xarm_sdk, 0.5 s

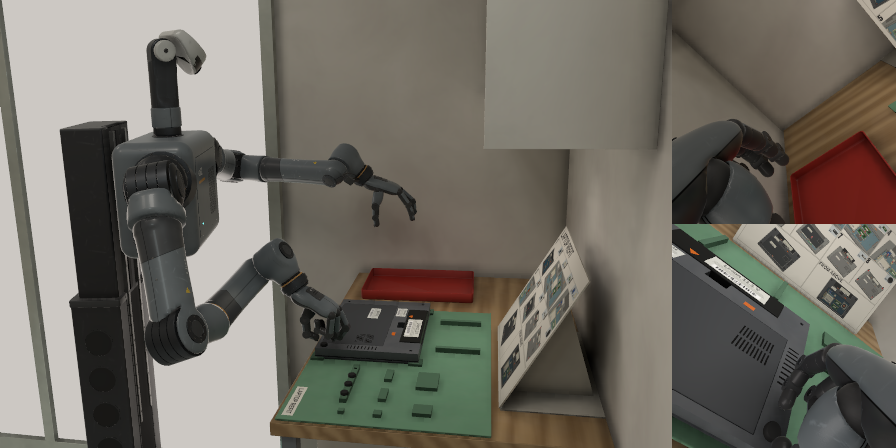R 386 -73 43, -1 1 -100, 96 -28 -1, 12, tips 17 26 108, 26 65 110, 6 44 68, -13 42 60. L 572 400 215, 18 6 -98, -98 1 -18, 85, tips 17 4 124, 28 -97 125, 6 -98 125, -17 -97 121. Base. Camera 453 -1560 666, -2 97 -23, 100 2 -3
right.set_servo_cartesian([386.2, -73.4, 43.1, -179.5, -0.6, 73.5])
right.set_gripper_position(110)
right.move_thumb(16.6, 25.6, 108.2)
right.move_index(25.6, 65.3, 109.7)
right.move_middle(5.6, 43.7, 68.3)
right.move_ring(-13.4, 42.0, 60.4)
left.set_servo_cartesian([572.3, 400.2, 214.8, -169.4, 3.5, -89.9])
left.set_gripper_position(754)
left.move_thumb(16.8, 3.9, 123.7)
left.move_index(28.2, -97.2, 124.9)
left.move_middle(5.6, -98.2, 125.1)
left.move_ring(-17.1, -97.5, 121.0)
base.move(0.0, 0.0, 0.0)

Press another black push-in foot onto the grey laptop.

right.set_servo_cartesian([420.7, -143.5, 63.7, -181.0, -1.2, 71.7])
right.set_gripper_position(118)
right.move_thumb(17.6, 26.0, 107.4)
right.move_index(25.5, 67.2, 108.6)
right.move_middle(5.6, 43.7, 74.3)
right.move_ring(-13.3, 40.2, 66.3)
left.set_servo_cartesian([572.4, 400.3, 214.6, -169.4, 3.5, -89.9])
left.set_gripper_position(750)
left.move_thumb(17.4, 4.3, 123.9)
left.move_index(28.3, -97.7, 125.1)
left.move_middle(5.6, -98.0, 124.8)
left.move_ring(-17.6, -98.1, 121.1)
